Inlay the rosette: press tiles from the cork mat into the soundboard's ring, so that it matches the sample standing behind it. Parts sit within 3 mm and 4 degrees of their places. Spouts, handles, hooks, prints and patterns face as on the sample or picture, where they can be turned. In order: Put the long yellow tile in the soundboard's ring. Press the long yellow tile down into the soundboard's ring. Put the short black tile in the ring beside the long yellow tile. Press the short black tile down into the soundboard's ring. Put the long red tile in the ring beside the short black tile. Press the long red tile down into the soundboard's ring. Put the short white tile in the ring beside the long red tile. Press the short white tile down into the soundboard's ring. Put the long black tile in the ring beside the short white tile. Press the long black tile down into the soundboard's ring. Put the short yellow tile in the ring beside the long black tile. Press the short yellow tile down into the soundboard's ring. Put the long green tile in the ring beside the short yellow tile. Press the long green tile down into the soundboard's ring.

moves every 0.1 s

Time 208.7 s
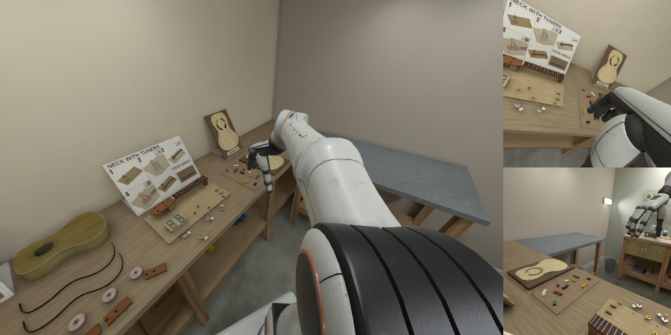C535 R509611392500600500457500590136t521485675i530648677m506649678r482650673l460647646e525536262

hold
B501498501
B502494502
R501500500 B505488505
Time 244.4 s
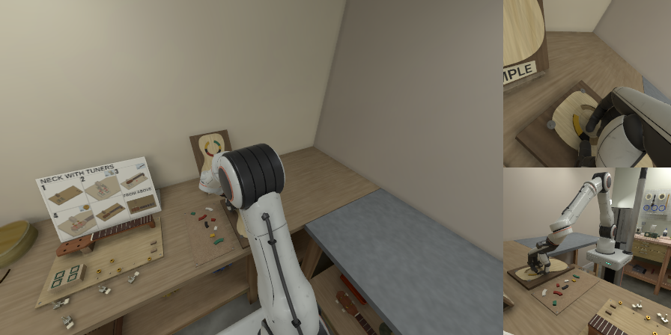C535 R485676407499600499581501558008t524546655i525587657m509562605r486557593l470556584e502549313

R500491498500500501500
R497492495499500502500
R493496491498500502500m500500501
R492500490498500502500
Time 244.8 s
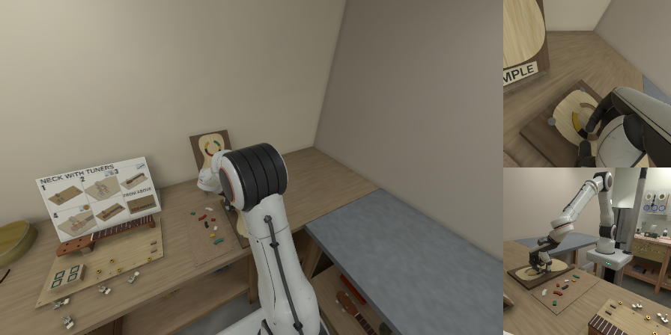C535 R482674405497600498581504558007t524546655i525587657m509562605r486557594l470556584e503547311

R494501491498500502500
R497504495499500502500
R499507498
R501511499
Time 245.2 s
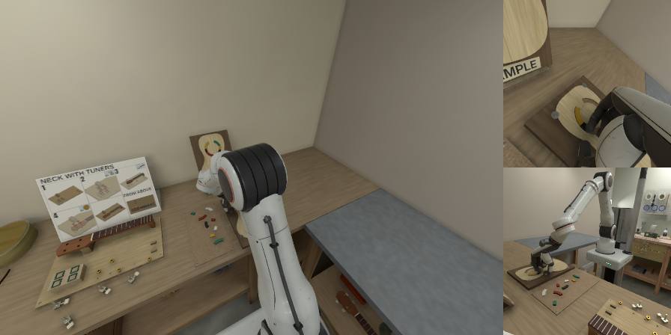C535 R481676404495600497581506558007t524546655i525587656m509562605r486557594l470556584e502547311

R501513499
R500515498
R499517498
Ri499503506
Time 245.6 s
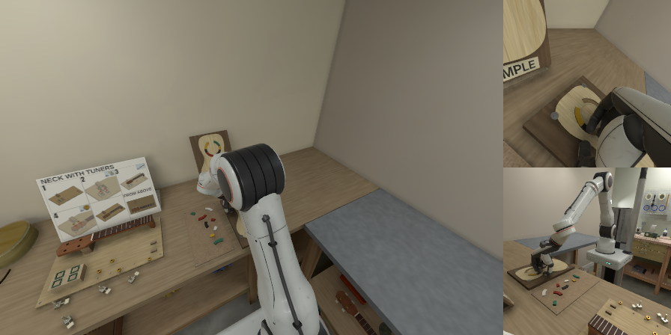C535 R481677405495600499582504558006t524546655i526584651m509562605r486557594l470556584e502548312

Ri498505507
Ri498506509
hold
R498514497i498507510
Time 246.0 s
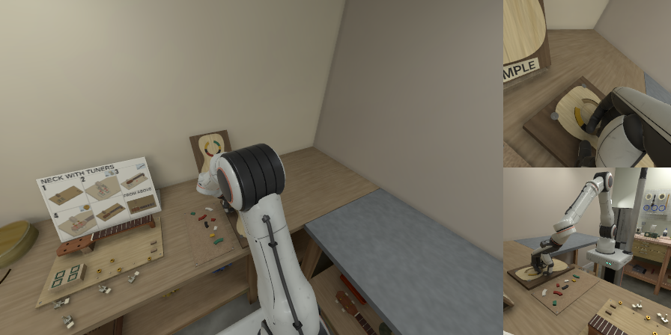C535 R481676405496600500582504558006t524546655i526584653m509562605r486557594l470556584e502548312

R498506497i498508509
R498497498i498508509
R498494501i498508507
R497494504
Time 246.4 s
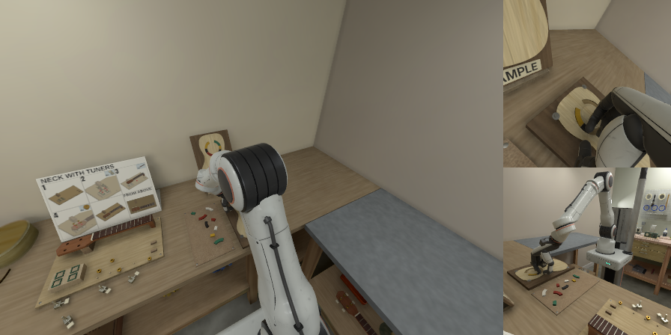C535 R480674404495600498581505558009t524546655i524590662m509562606r486557594l470556584e503547310

R498498505i499504502
R499504503i499501499
R500512501i500499498
R500518500i500499498
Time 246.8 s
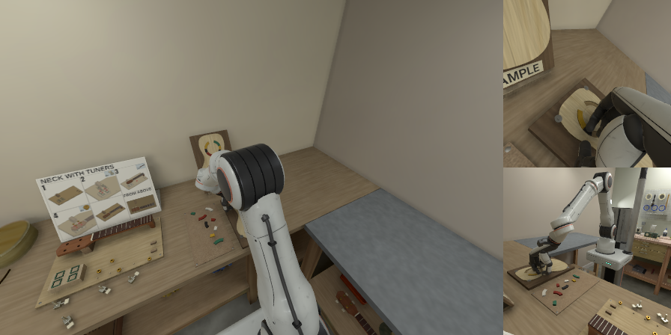C535 R480675406495600497581505558008t524546655i525589657m509562606r486557594l470556584e502548312

R500520499i500499500
R499519497
R498518497
Ri498503505
